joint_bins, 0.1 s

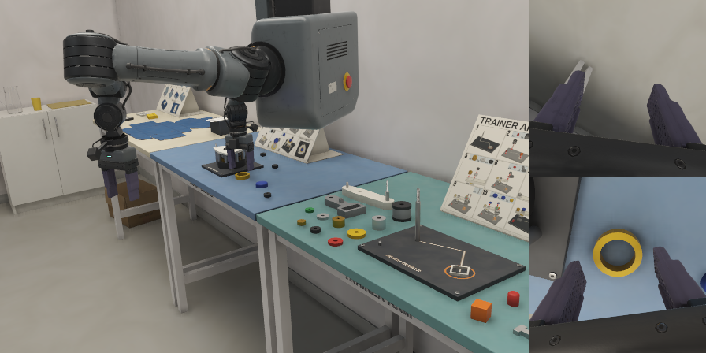R joints 96 52 -124 101 -60 -1 48, 455 -335 46, 0 0 -100, -100 1 0, 72. L joints 121 65 -129 125 -74 4 56, 379 340 172, 0 0 -100, 100 -1 0, 67. Torso joints 474. Base. Camera -627 1278 601, 50 -82 -30, -86 -50 -7

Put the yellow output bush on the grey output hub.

123 128 132 125 128 126 126 195 128 128 128 128 128 128 128 182 127 128 128 128
